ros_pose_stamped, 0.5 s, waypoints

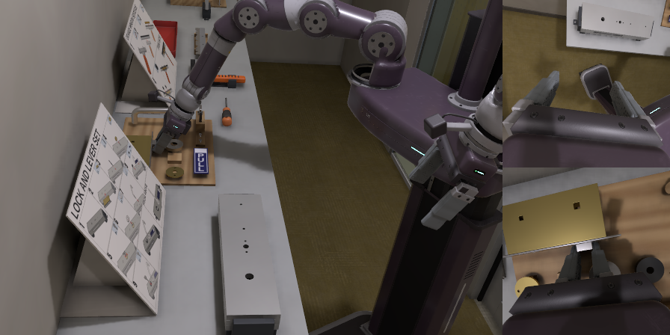R 474 -571 29, 43 -20 -88, -42 -91 0, 24. L 345 253 381, 22 -28 -94, -52 -84 13, 94. Base. Camera 971 681 879, -46 -69 -56, -86 50 8
right_pose: {position: {x: 0.4735, y: -0.5711, z: 0.0288}, orientation: {x: 0.947, y: -0.208, z: 0.238, w: 0.055}}
right_gripper: {position: 0.0236}
left_pose: {position: {x: 0.3449, y: 0.2531, z: 0.3811}, orientation: {x: 0.949, y: -0.260, z: 0.145, w: 0.107}}
left_gripper: {position: 0.0940}
base: {forward: 0.0000, left: 0.0000, turn_left: 0.000}

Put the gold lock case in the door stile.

right_pose: {position: {x: 0.4745, y: -0.5708, z: 0.0431}, orientation: {x: 0.947, y: -0.209, z: 0.238, w: 0.054}}
right_gripper: {position: 0.0000}
left_pose: {position: {x: 0.3455, y: 0.2524, z: 0.3810}, orientation: {x: 0.949, y: -0.260, z: 0.144, w: 0.107}}
